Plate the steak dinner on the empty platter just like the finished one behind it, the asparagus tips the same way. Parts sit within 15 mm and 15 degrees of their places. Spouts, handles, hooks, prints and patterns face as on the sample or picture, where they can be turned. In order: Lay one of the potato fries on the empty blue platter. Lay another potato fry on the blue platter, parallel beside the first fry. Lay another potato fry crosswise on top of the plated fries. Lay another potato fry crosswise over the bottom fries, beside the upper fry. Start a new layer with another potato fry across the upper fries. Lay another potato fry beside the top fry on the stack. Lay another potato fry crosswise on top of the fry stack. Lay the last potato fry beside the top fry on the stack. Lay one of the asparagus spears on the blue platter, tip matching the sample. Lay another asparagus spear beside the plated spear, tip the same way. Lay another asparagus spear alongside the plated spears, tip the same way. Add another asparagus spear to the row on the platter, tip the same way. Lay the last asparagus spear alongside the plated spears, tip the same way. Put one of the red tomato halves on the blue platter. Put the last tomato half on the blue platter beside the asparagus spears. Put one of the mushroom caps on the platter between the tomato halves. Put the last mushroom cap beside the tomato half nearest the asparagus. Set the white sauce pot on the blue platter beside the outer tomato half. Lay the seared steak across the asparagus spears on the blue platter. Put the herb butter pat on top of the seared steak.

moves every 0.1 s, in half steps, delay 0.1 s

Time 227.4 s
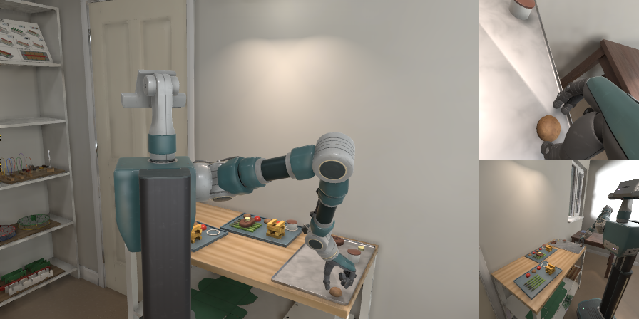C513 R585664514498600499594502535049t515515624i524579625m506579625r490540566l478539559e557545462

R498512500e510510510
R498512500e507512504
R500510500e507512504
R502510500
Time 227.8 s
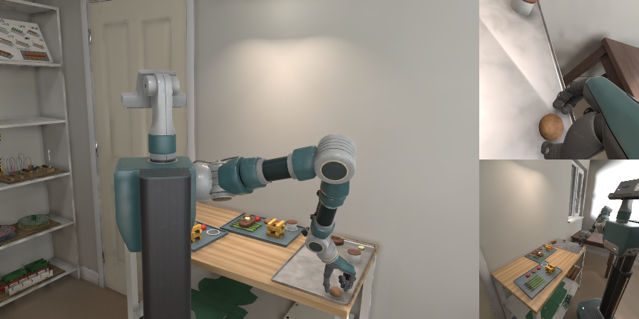C513 R585667514498600499594503535049t515515624i524579625m506579625r490540566l478539559e559547464

R502510500
R500510500
R500510500
R498498500
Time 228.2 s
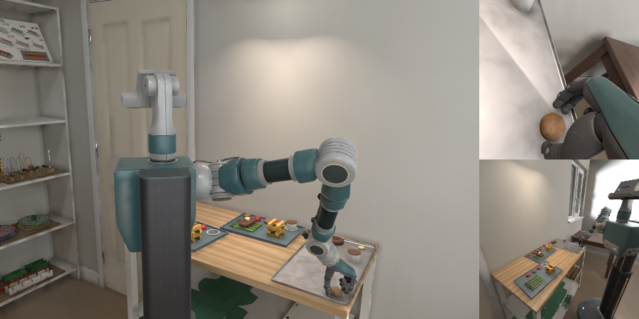C513 R586669513498600499594503535049t515515624i524579625m506578625r490540566l478539559e559548464

R496498501
Rm500501501
hold
hold
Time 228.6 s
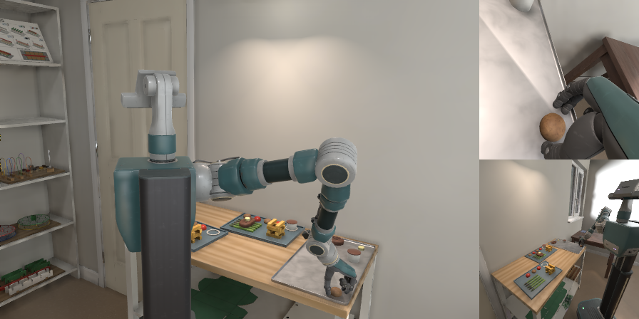C513 R586669513498600499594502535049t515515624i524579625m506578625r490540566l478539559e559549464

hold
Rt500502500i500498500m501498500
Rt500505500i500495500m500495500
hold
Rt500505500i500495500m500495500
Rt500504500i500495500m500495500
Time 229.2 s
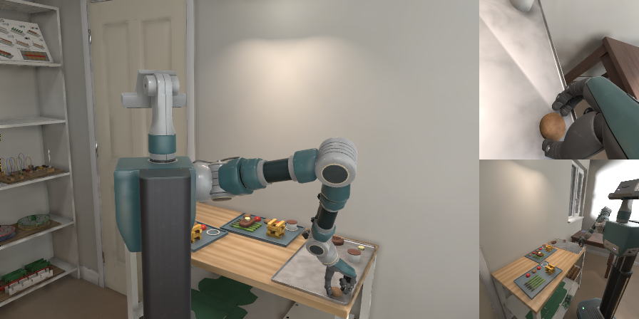C513 R586669513498600499594502535041t515519625i524575625m506574625r490540566l478539559e559548464

Rt500504500i500495500m500495500
Rt500504500i500495500m500495500
Rt500504500i500495500m500495500
Rt500501500i500499500m500499500
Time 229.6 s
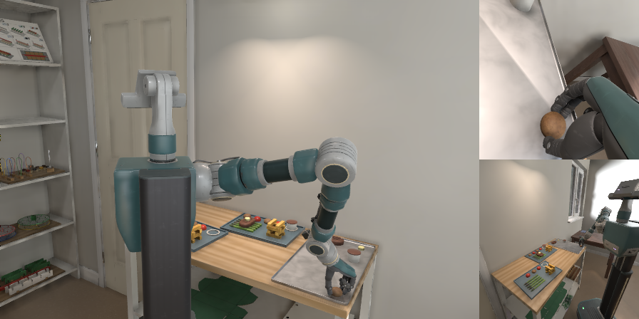C513 R586669513498600499594503535033t515522625i524570625m506570625r490540566l478539559e559548464

Rt500505499i499499499m500499499r500500499l501500499
Rr500500497l501500498
Rt500507499i499497500m500497500l501500497
Ri500496500m500497500r500500497
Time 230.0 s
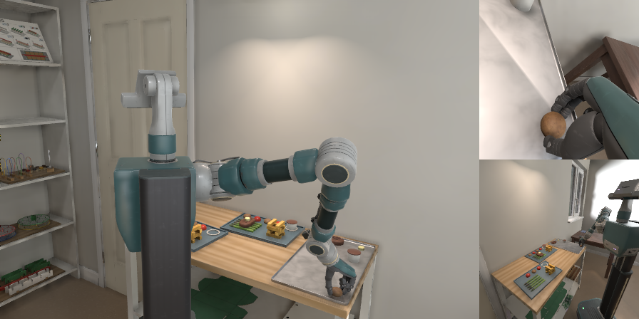C513 R586669513498600499594503535032t515523625i524570625m506569625r490540564l479539558e559548464

Rt500505499r500501498l500501498
Rm500497499r500501498
hold
R499492502
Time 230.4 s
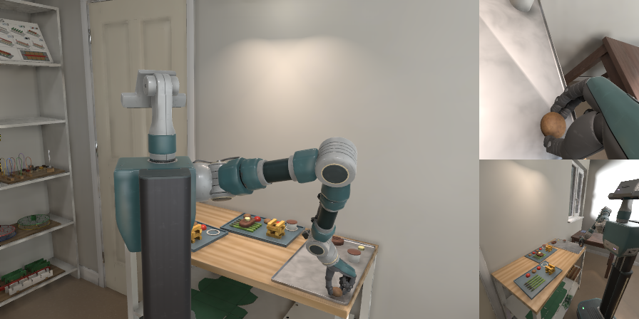C513 R586669513498600499594503535031t515523624i524569626m506569625r490541562l479540556e559548464

R497474503
R488456519500496500500
R470448550500492500500
R453456583500488500500
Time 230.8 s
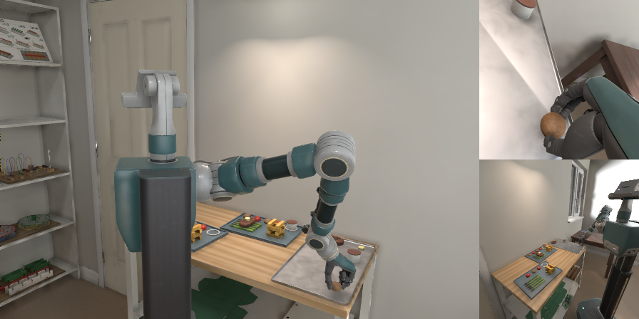C513 R585663516498600499593503536031t515523624i524569626m506568625r490541561l479540556e558544464

R439474609500484500500
R431488621500480500500
R426496622500478500500
R421498621500476498500
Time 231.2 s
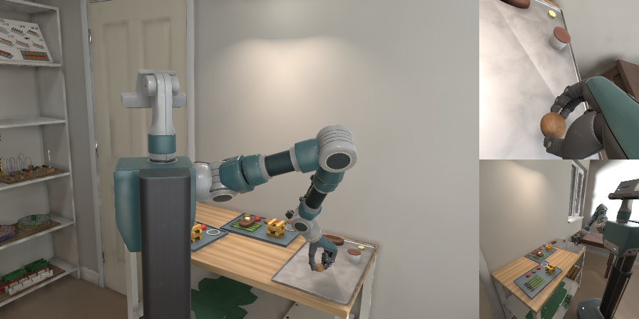C513 R573658537498600498588503547031t515523624i524569626m506568625r490541561l479540556e562542475

R416498618500474500500
R416498616500474500500
R414498614502472500500
R411500613502472500500
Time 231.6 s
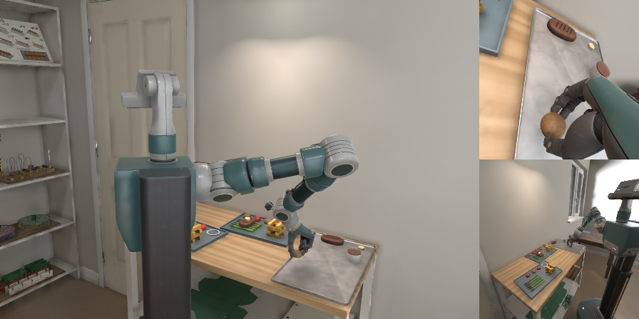C513 R557658560498600498579503561031t515523624i524569626m506568625r490541561l479540556e568551492

R409498611502470500500
R406498610500468500500
R404498606500466500500
R403498603502466500500
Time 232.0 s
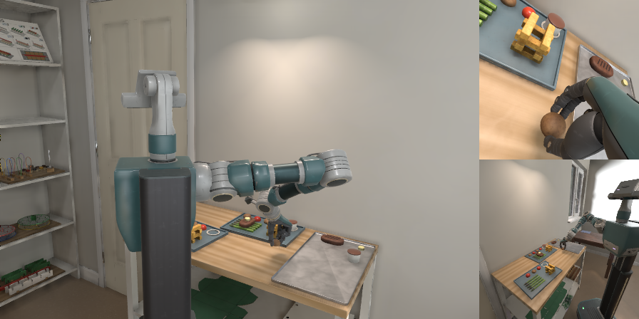C513 R541659580498600498567503574031t515523624i524569626m506568625r490541561l479540556e571564509

R400498599502468500500t502505499r500500499l500500499
R397498598502468500500
R395498596502466500500
R392498593502466500500e459554588
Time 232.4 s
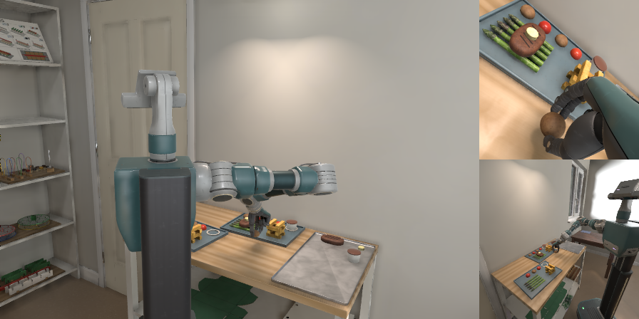C513 R519659603499600497546503589031t516523624i524569626m506568625r490541561l479540555e567578528

R391496589502466500500e447548590
R389496587502468500500e442540587
R386498584502468501500
R383498580502468501500
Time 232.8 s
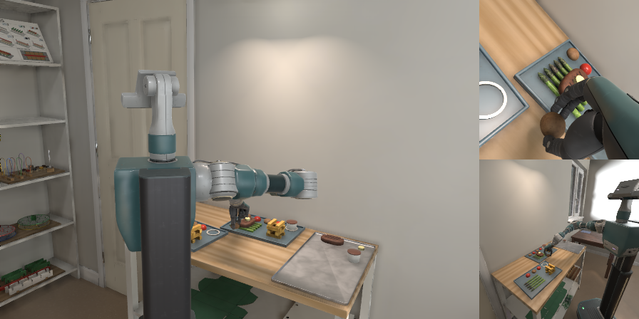C513 R497659622500600497524503597031t516523624i524569626m506568625r490541561l479540555e557588546

R383498578502470500500t499505499
R382496577502472500500
R379496573502472500500
R377496570502474501500e401512568
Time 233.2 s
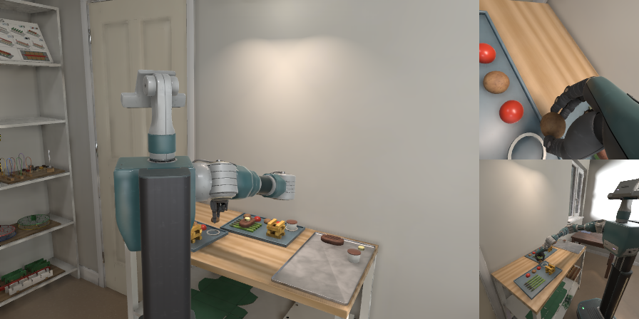C513 R476659636501600497506503600031t516523624i524569626m506568625r490541561l479540555e540595562

R374496568502476501500
R374496566502476501500
R373498562502478501500
R378504559502482500500
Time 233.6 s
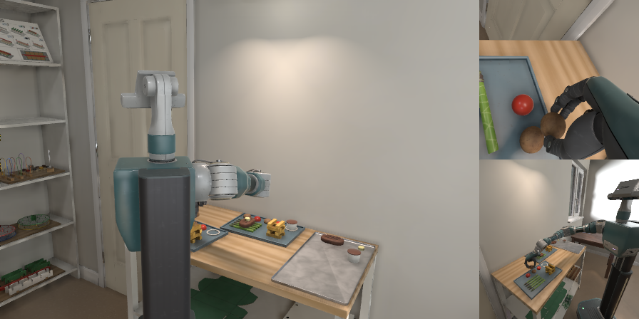C513 R448659652501600497486503599031t515523624i524569626m506568625r490541561l479540555e519597575

R385516553502484500500
R409532540502488501500
R444542523502492501500
R478538509e454510498
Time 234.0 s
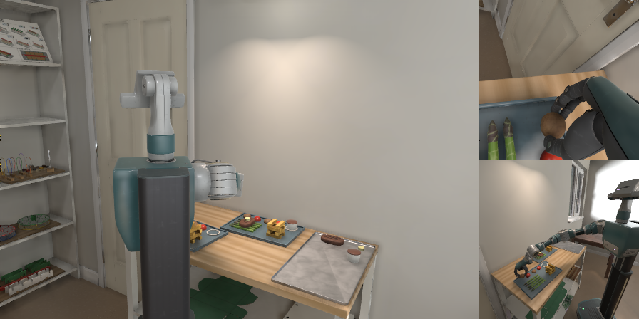C513 R427663662501600497475503597031t515523624i524569626m506568625r490541561l479540555e494599581

R496522501
R501506498502500500500
hold
hold
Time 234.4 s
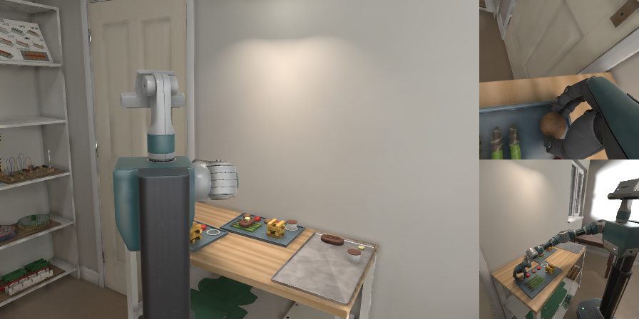C513 R426667663501600497474503597031t515523624i524569626m506568625r490541561l479540555e488600581

hold
hold
R499498494
R500498492
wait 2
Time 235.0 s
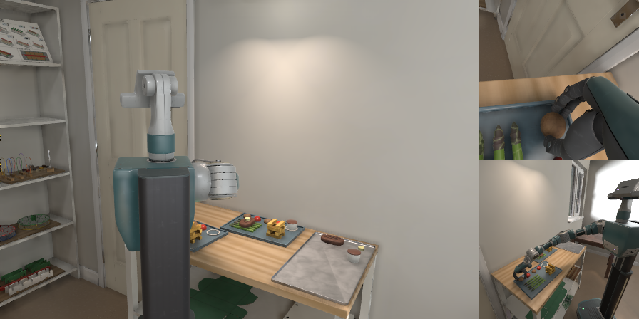C513 R426668662501600497474503597031t515523624i524569626m506568625r490541561l479540555e489600581

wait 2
R499502494
R499506494
R501510496
R502510500
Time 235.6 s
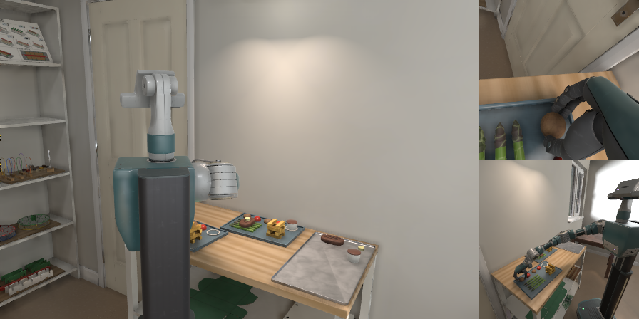C513 R426669661501600497474503597031t515523624i524569626m506568625r490541561l479540555e489601580

R502510500
R500508500
hold
R499498496
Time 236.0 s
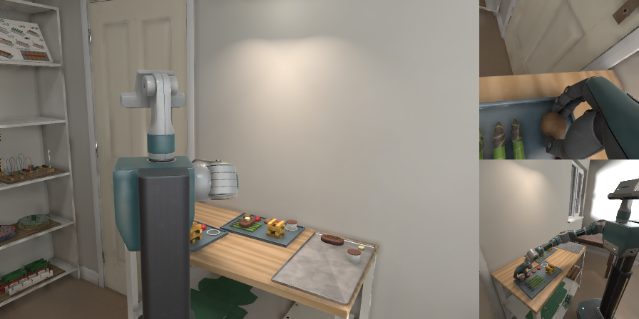C513 R426670662501600497474503597031t515523624i524568625m506568625r490541561l479540555e489602580

hold
hold
hold
hold
hold
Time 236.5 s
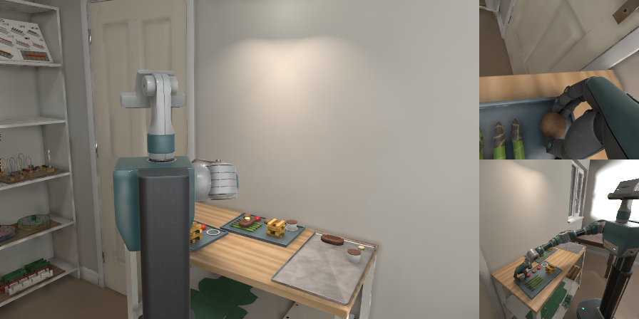C513 R426670662501600497474503597031t515523624i524568626m506568625r490541561l479540555e489602580

R500498498t501503500i500499500m500499500
R500496498t500501500i500500501m500499500
R500492498t500499500i500501500m500501500
R497486497t500498500i500502500m500502500
R497476497t500497500i500502499m500503500
R499464496t500497500i500503500m500503500
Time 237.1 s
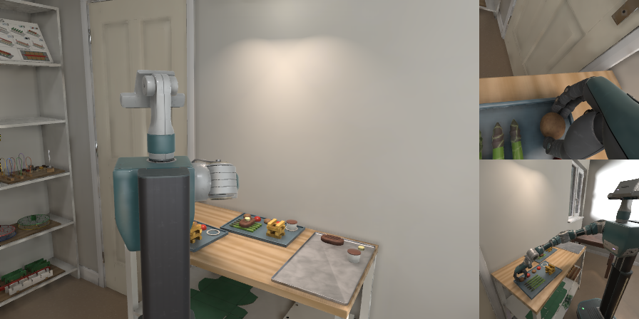C513 R426669662501600497474503597034t515521624i524570626m506569625r490541561l479540555e489601580

R506446492500502500500t500492500i500509500m500509500r500500502l500500502
R518432488500504500500t500488500i500514500m500514500r500500503
R549424472500506500500t500489500i500513500m500513500
R582428456500510500500r500500502l500500502
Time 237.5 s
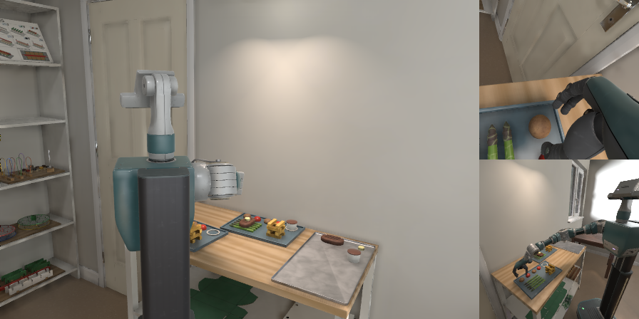C513 R428658661501600498476502597054t515512625i524581626m506581626r491541563l478540556e494598581

R610446444498512500500r500500502e626474477
R621464439498514500500
R627482436498514499500r500500502l500500501
R628494433500516498500l501499502
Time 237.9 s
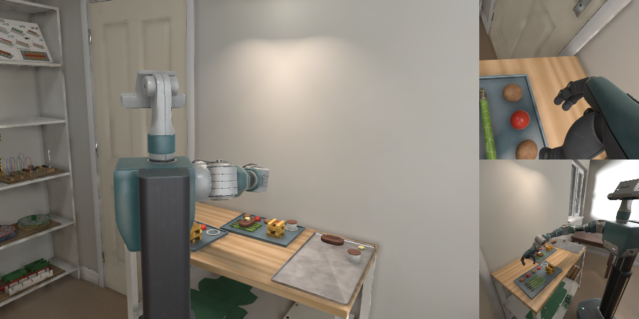C513 R450647651500600498485502599064t515507624i524586626m506586626r491541565l478540558e517593577

R629498435500518500500
R629502435498518500500
R629500435498518500500e597474422
R629500435500520498500
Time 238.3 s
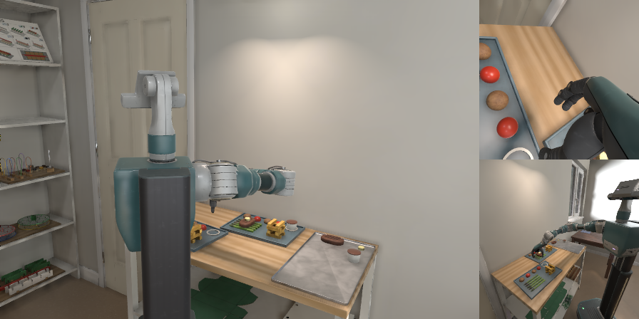C513 R476647638500600498496502600064t515507624i524586626m506586626r491541566l479539560e540591564

R627500436500522498500
R627502436500522498500
R627500438500520500500
R627498438500520500500
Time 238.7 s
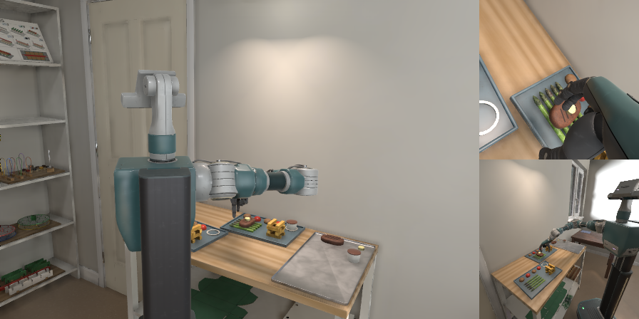C513 R502647626501600499511501599064t515507624i524586626m506586626r491541566l479539560e557585546

R627498438498522500500
R627500438500522500500
R627500438500522500500
R627500438500522500500
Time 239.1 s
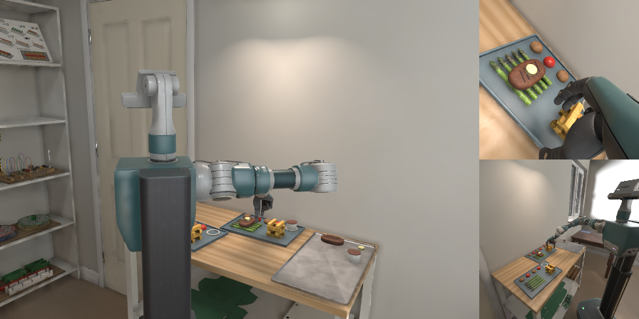C513 R528647614500600499525501597064t515507624i524586626m506586626r491541566l479539560e567576527

R627498438500522500500
R627500438500522500500e508458420
R627498438500520500500e504462421
R627498438502520500500
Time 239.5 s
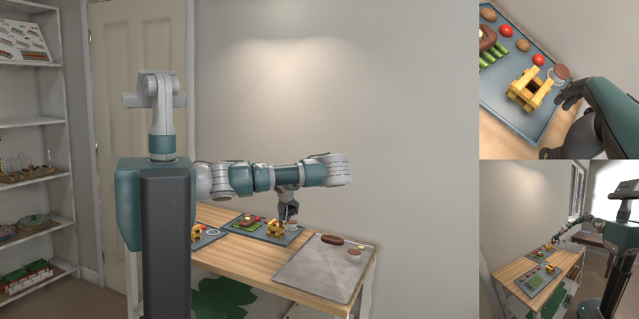C513 R554647602499600499540501592064t515507624i524586626m506586626r491541566l479539560e571565509

R629498437501520498500
R627500438501520498500
R628498440500518500500
R628500440500516500500e493478471
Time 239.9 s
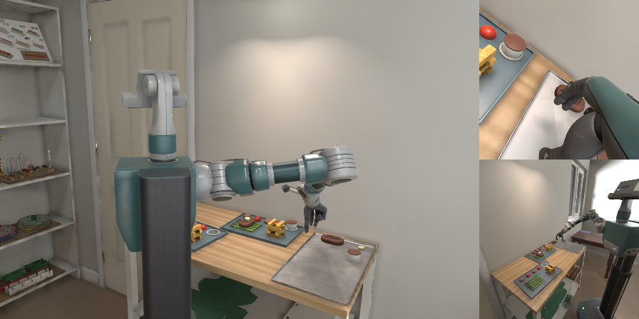C513 R580647590500600500552500586064t515507624i524586626m506586626r491541566l479539560e570558496

R630500439502516500500
R626504440501514498500
R616516444501514498500
R600532454500510498500
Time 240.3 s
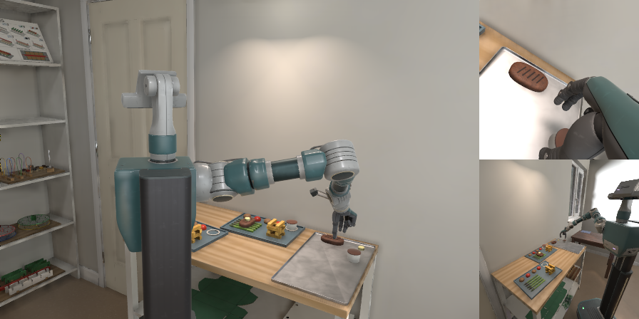C513 R606647577500600500560500580064t515507624i524586626m506586626r491541566l479539560e569553491

R565544469500508498500
R531544485
R505530495
R498512500
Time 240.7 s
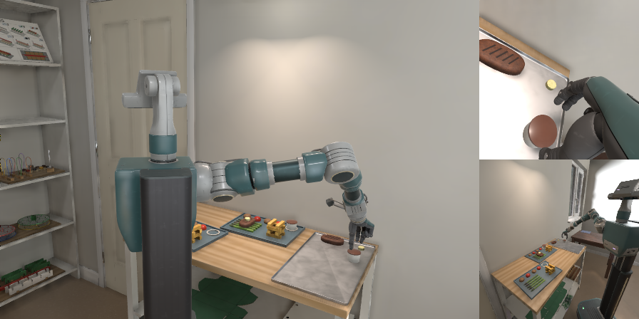C513 R618656572500600500563500577064t515507624i524586626m506586626r491541566l479539560e570556495

R496500501500502500500
hold
hold
R492502500
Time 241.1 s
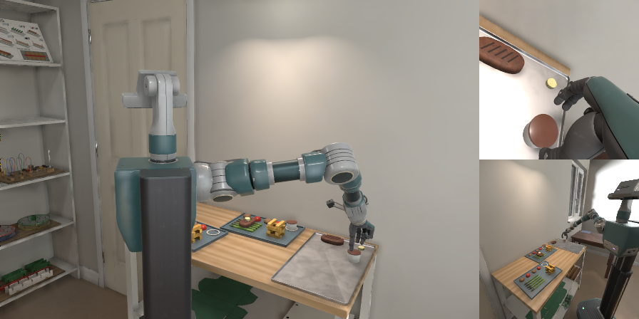C513 R619656572500600500564500577064t515507624i524586626m506586626r491541566l479539560e570557496

R489504498
R489508498
R492510500
R494512499
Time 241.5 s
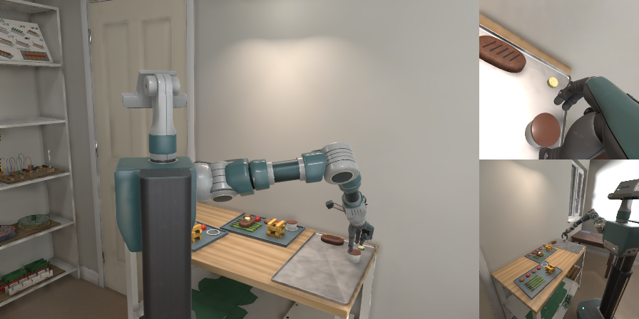C513 R618657572500600500564500577064t515507624i524586626m506586626r491541566l479539560e570557496

R494512499
R494512499
R494512499
R496510499
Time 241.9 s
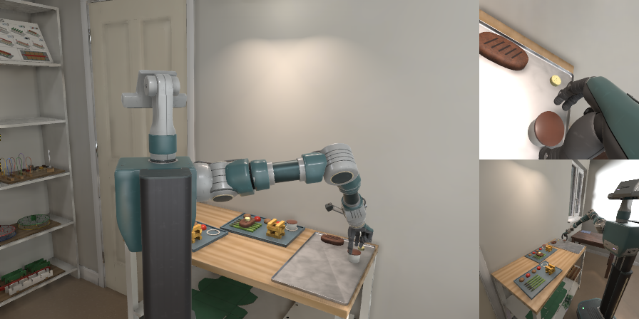C513 R618660572500600500564500577064t515507624i524586626m506586626r491541566l479539560e570558497

R496510499
R494512499
R494512499
R494512499
